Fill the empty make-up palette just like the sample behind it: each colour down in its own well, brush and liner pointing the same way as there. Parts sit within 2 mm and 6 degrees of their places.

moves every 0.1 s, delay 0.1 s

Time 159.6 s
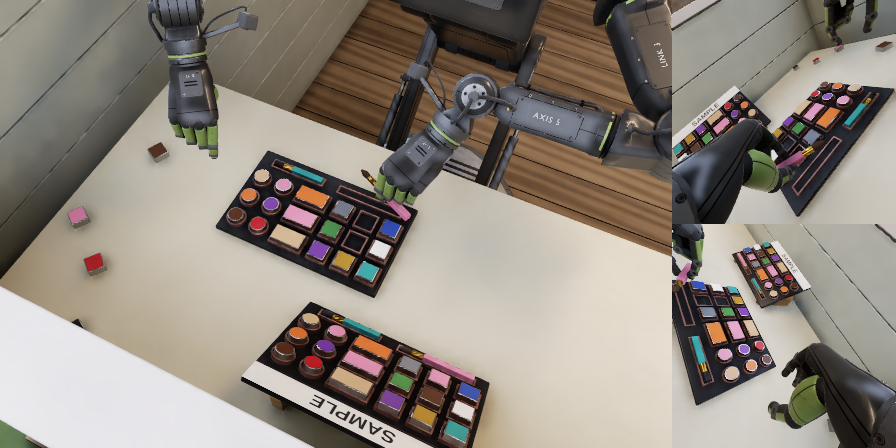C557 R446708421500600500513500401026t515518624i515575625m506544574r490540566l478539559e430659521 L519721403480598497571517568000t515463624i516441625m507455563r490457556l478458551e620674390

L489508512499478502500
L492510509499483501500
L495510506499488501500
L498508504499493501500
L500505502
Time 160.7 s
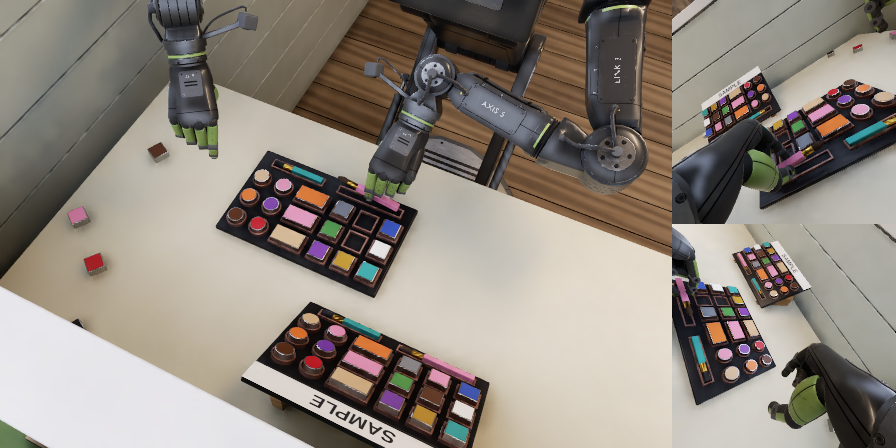C557 R446708422500600500513500401026t515518624i515575625m506544574r490540566l478539559e430659521 L514727408478597488544520588000t515463624i516441625m507455563r490457556l478459551e600687393

L502507501501500500500
L502505501504495499500
L502503500507491497500
L502502498509495494500
L503501496510502492500
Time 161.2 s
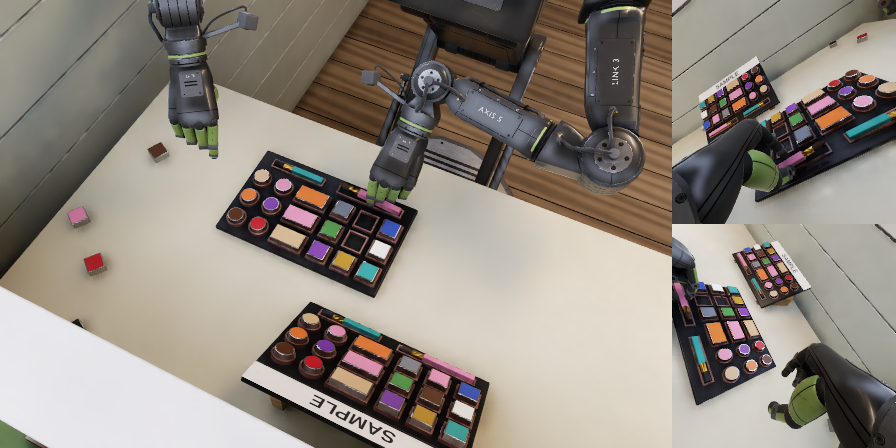C557 R446708422500600500513500401026t515518624i515575625m506544574r490540566l478539559e430660521 L515731408481598492539515591000t515463624i516441625m507455563r490457556l478459551e600689394

L502500496507505492500
L501499498504504493500t501492498i501508498
Lt499497499i500502499
L501499500t499501500i500499500
Lt499503500i500497500
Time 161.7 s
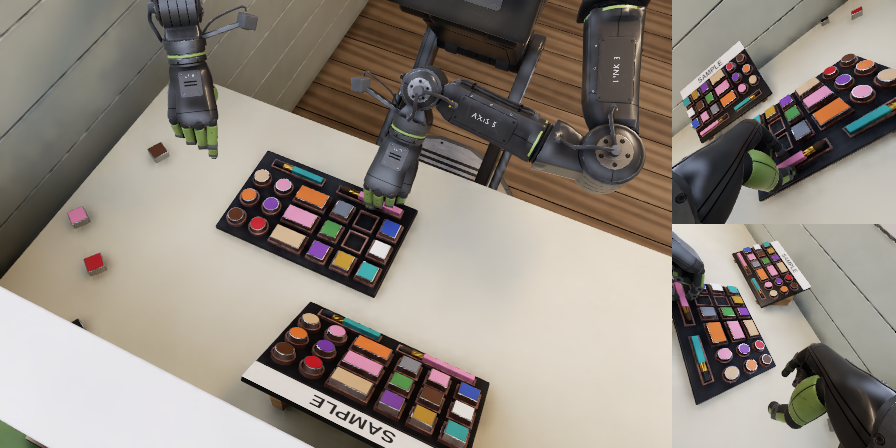C557 R446708422500600500513500401026t515518624i515575625m506544574r490540566l478539559e430660521 L515731407493600504544500590001t516464625i516441625m507455563r490457556l478459551e599687393

Lt499504500i500496500
hold
Lt499503500i499499500m500500502r500501502l500501502
Li499500500m500501507r500502506l500501503
R498500502500503500500 L500495501m500501508r500502504l501503504
